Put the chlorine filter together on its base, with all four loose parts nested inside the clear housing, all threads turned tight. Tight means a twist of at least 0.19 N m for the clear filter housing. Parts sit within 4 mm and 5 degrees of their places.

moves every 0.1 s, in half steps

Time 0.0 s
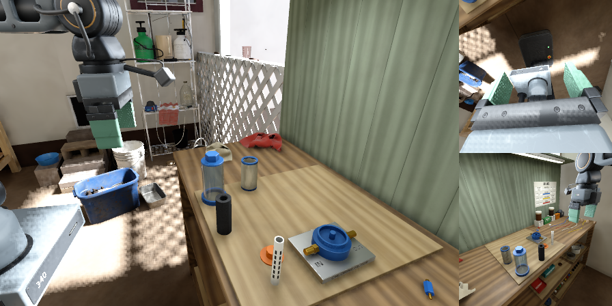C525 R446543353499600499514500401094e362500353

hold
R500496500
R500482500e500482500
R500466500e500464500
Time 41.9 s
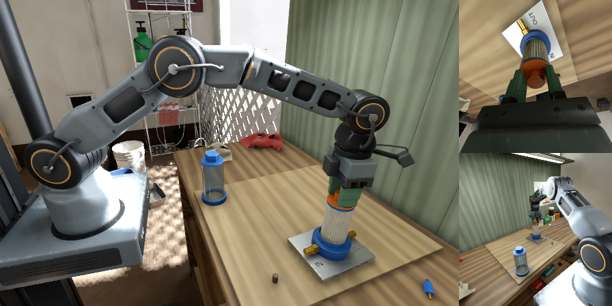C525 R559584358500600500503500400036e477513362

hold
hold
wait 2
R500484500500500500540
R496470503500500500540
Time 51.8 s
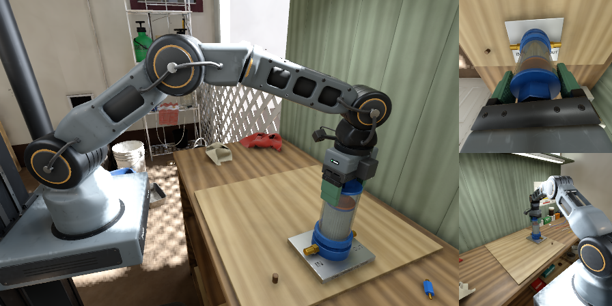C525 R558582358499600501587500550071e476512362

R500498498500608502500
R498498498500608502500
R498498498500608502500
R498498498500608502500
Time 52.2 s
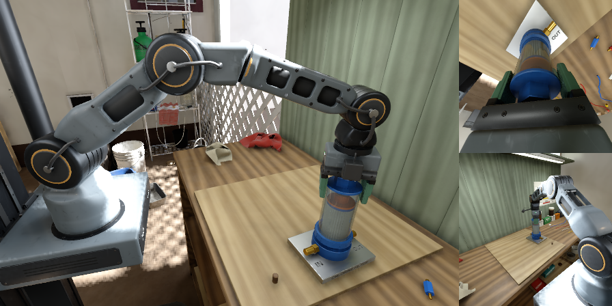C525 R559582358500600500592500462071e476512362

R498498498501608504500
R498498498503608504500
R498498498503608504500
R498498500502608502500
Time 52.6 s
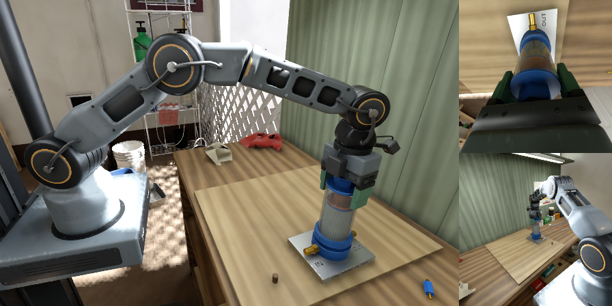C525 R559582358500600499535499406071e476512362

R498498500504608501500
R498498500504606501500
R498498500504606501500
R498498500504608501500
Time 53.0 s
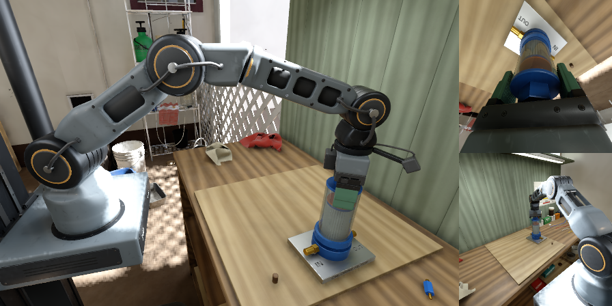C525 R559582358499600499456499410071e477512362

R498498500504608499500
R498498498502608500500
R498498498502608500500
R500498498502608500500
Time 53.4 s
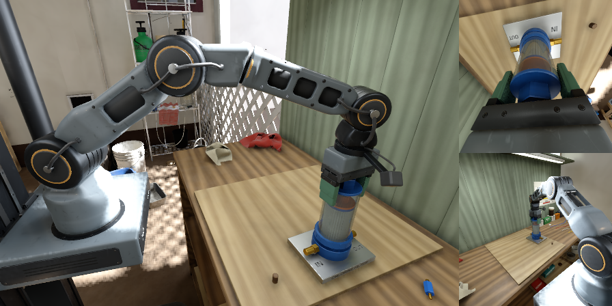C525 R558582358499600500404499471071e477513362

R500498500502608500500
R500498500500608500500
R500498498500608500500
R498498498500608500500
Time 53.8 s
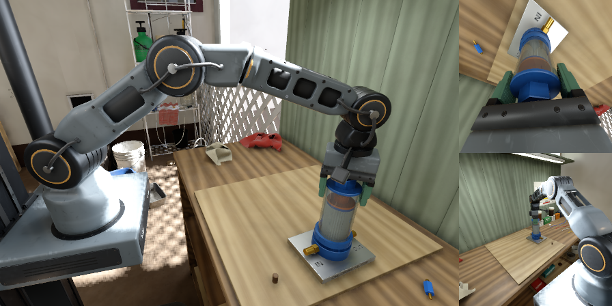C525 R559583358499600500413499550070e477513362

R498498498500608502500
R498498498500608502500
R498498500500600502500
R498498500500562502500
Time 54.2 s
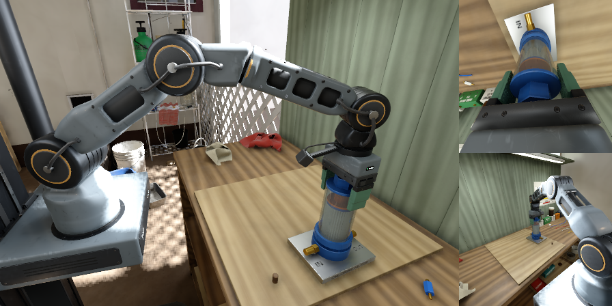C525 R559583358499600500475500597071e477512362

hold
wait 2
R500498498502500500512
hold
hold
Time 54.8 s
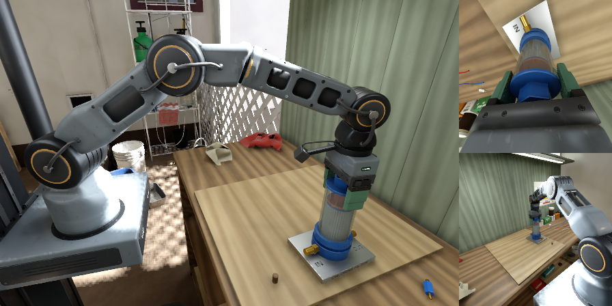C525 R558583358499600500485500599071e477512362

hold
hold
hold
R500502502500476500500
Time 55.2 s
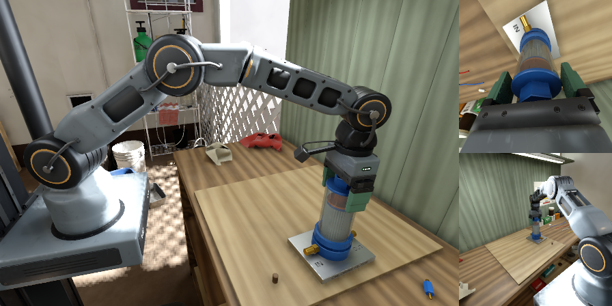C525 R558582358499600501483499598083e477512362

R500502500500432500500
R500500500500402500500
R500500500500394498500
R500500500500392498500
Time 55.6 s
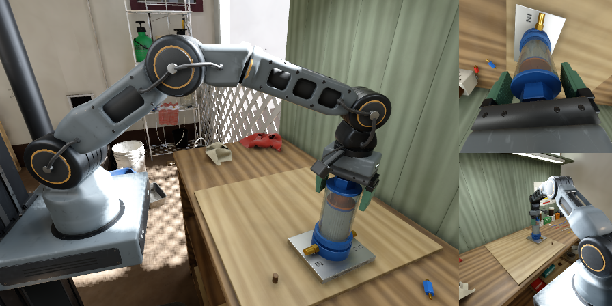C525 R558583358499600501429499570083e477513362

R498500500500392500500
R500500500500392500500
R500500500500394498500
R500500500500392498500
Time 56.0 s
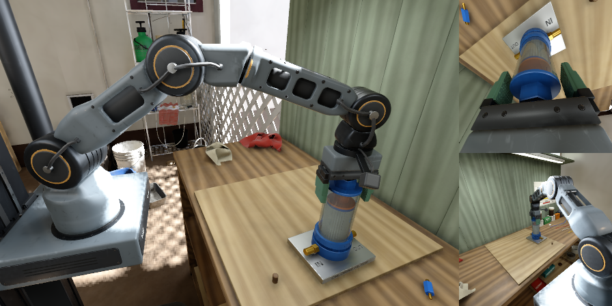C525 R558583358499600500401499486083e477512362

R500498500500392500500
R500500500500392500500
R500500500500392500500
R500500500500394500500
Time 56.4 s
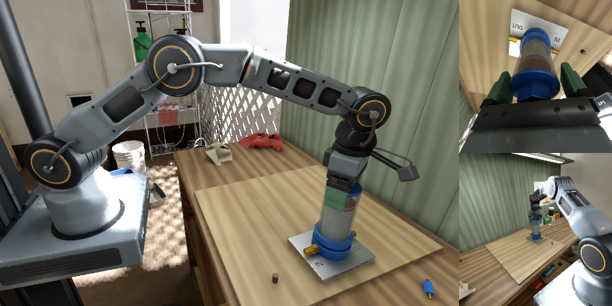C525 R558583358499600500435500424083e477512362

R500500500500394500500
R500500500502392498500
R500500500502392498500
R500500500500392498500
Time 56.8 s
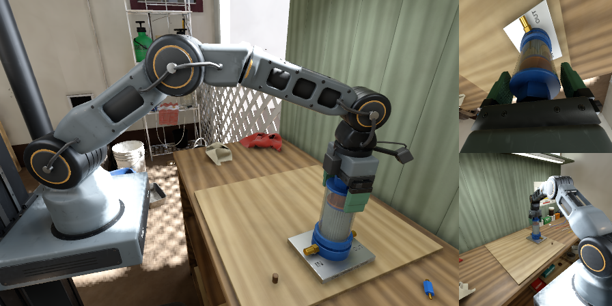C525 R558583358499600501521501402083e477512362

R500500500500392500500
R500498500500392500500
R500500500500394498500
R500500500500392498500
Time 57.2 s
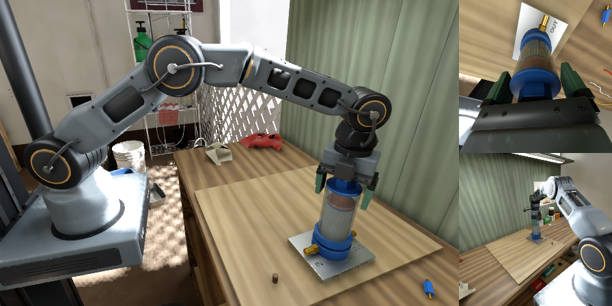C525 R558583358499600501580501440083e477513362

R500500500500392498500
R500500500500392498500
R500500500500392498500
R500500500500392500500
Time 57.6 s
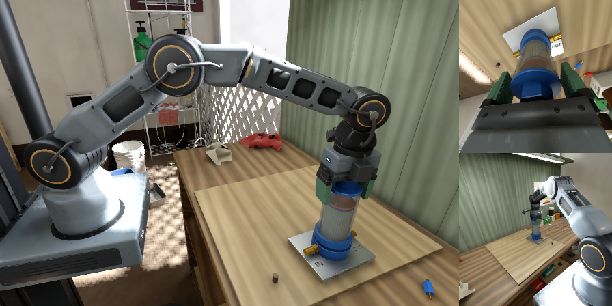C525 R558583358499600501598501518083e477512362

R500500500500394500500
R500500500500394498500
R500498500500392498500
R500498500500408498500
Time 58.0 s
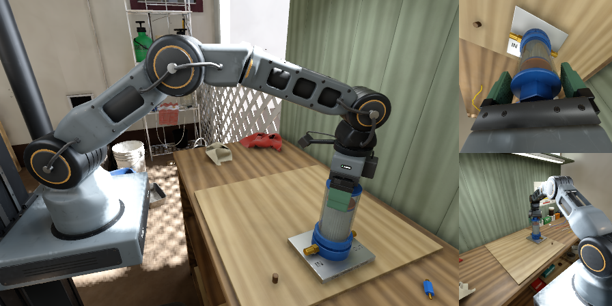C525 R558582358499600500555500584083e477512362

R500500500500438500500
R500500500500466500500
R500500500500486500500
hold
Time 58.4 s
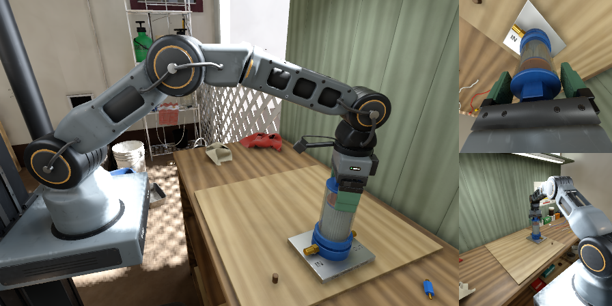C525 R558583358499600500526500597083e477513362

hold
R500500500500500500478
hold
hold
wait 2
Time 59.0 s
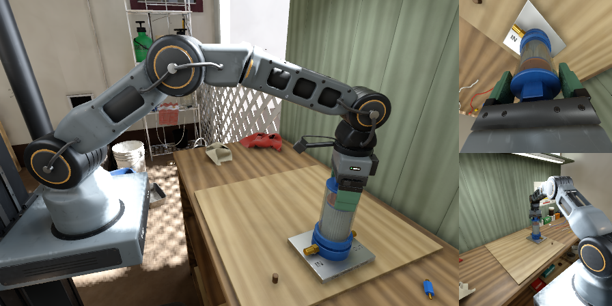C525 R558583358499600500526500597072e477513362

hold
hold
hold
R500500498500524500500
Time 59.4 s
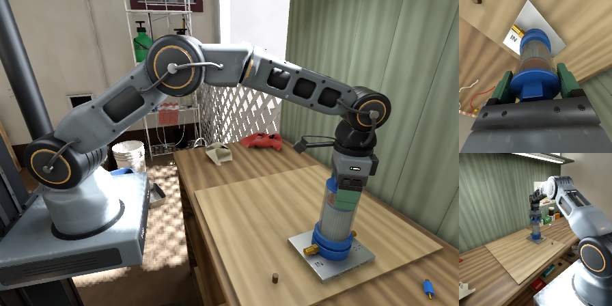C525 R558583358499600500528500596071e477513362

R500500498500566500500
R500500498500594500500
R500500498500602502500
R500500498500602502500
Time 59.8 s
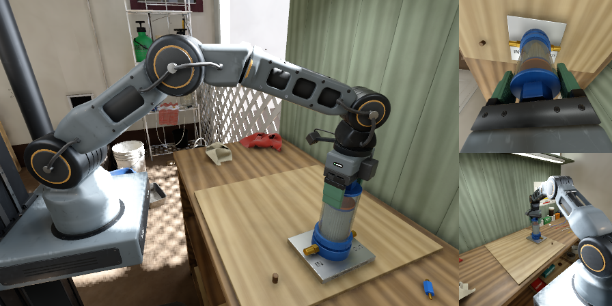C525 R558583358499600501577500564071e477512362

R500500498500602502500
R500500498500602502500
R500500498500604502500
R498500498500604502500
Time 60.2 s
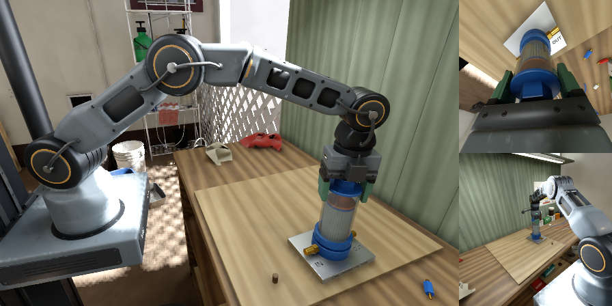C525 R559583358500600500598500481071e477512362

R498500498500602502500
R498500498503602504500
R498500498503602504500
R498500498503604504500
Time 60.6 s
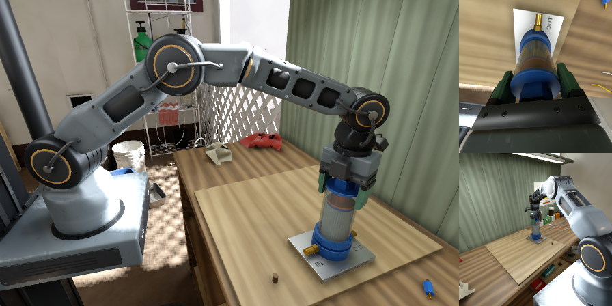C525 R559583358500600500557500418071e477512362

R498500498503604504500
R498500498503602504500
R498500498502602502500
R498500498502602502500
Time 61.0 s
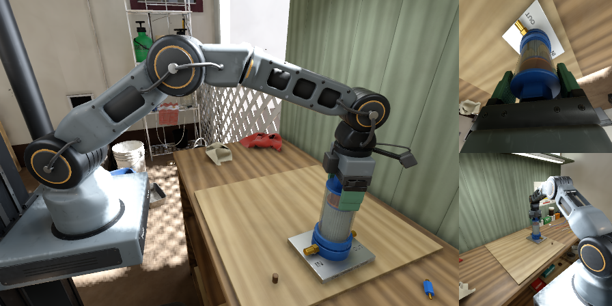C525 R559583358499600499492499400071e477513362

R498500500502604502500
R498500500502604502500
R498500500502602500500
R498500500502602500500
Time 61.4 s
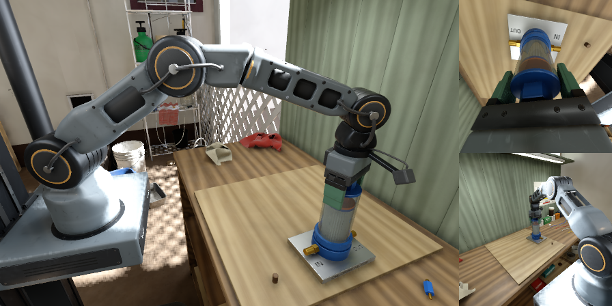C525 R559583358499600500418499442071e477513362

R498500500502602500500
R498500500502604500500
R498500500502604500500
R498500500502602500500
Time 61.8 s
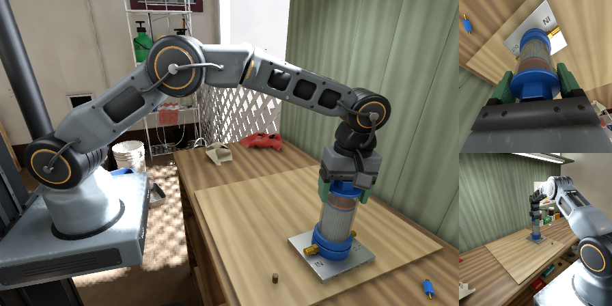C525 R558583358499600500401499517071e477513362

R500500500500602500500
R500500500500604502500
R500500500500604502500
R500500500500602502500
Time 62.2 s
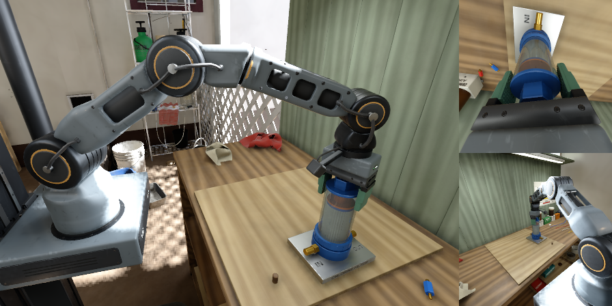C525 R558583358499600500442499582071e477513362

R500500500500602502500
R500500500500578502500
R500500500502538502500
hold
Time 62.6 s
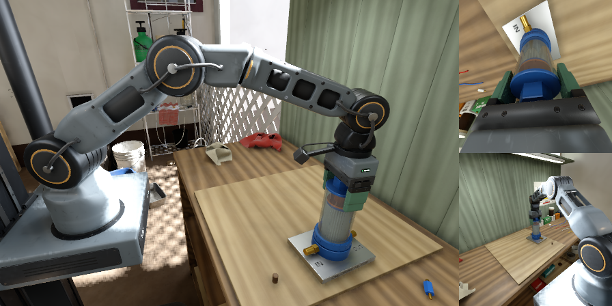C525 R558583358499600500484500599071e477513362

hold
R500500500502500502512
hold
hold
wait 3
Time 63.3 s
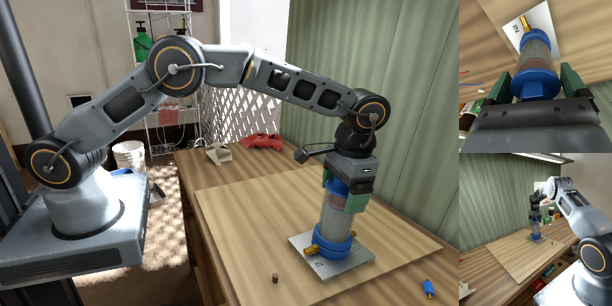C525 R558583358499600501484499599083e477513362

R498500500500492500500
R500500500500454500500
R500500500500412498500
R500500500500394498500
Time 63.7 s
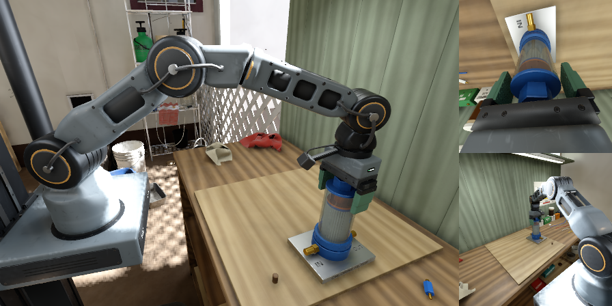C525 R558584358499600501452499588083e477513362

R500498500500392500500
R500500500500392500500
R500502500500390500500
R500500500500390498500
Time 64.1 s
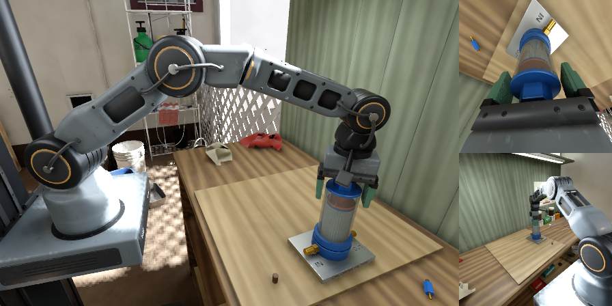C525 R558584358499600500403499524083e477513362

R500500500502392498500
R500500500502392500500
R500500498500390500500
R500500500500390498500
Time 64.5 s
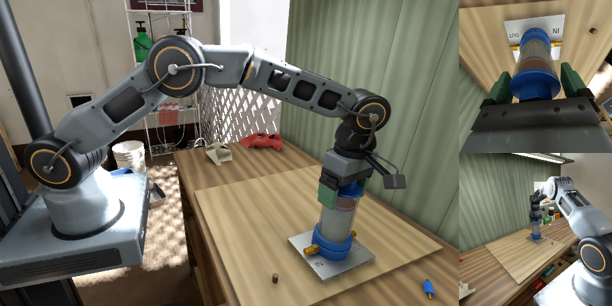C525 R558584358499600501411500454083e477513362

R500498500500392498500
R500498500500392500500
R500500500500390500500
R500502500500390498500
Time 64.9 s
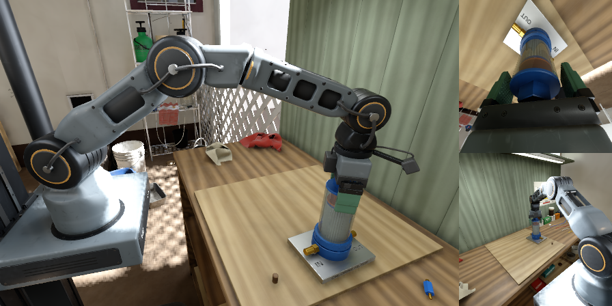C525 R558583358499600501474501403083e477513362

R500500500500392498500
R500498500500392498500
R500500500500392500500
R500500500500390500500
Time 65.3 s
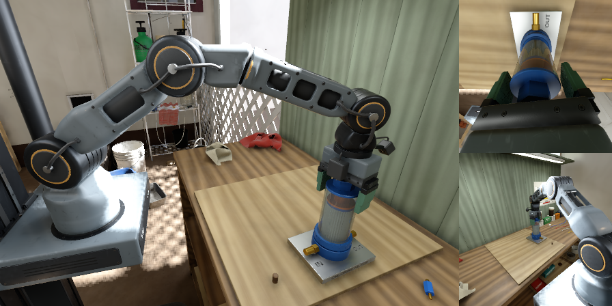C525 R558583358499600501562501422083e477513362

R500500500500390498500
R500500500500392498500
R500500500500396498500
R500500500500422500500
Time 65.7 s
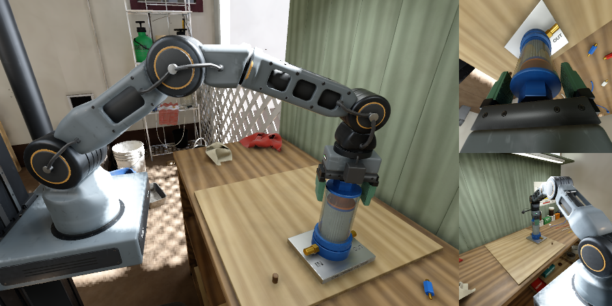C525 R558584358499600501600501492083e477513362

R500500500500452500500
R500500500500476500500
hold
hold
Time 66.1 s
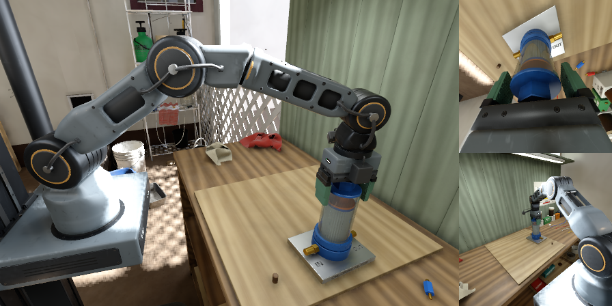C525 R558583358499600501599501515083e477513362

R500500500500502500478
hold
hold
hold
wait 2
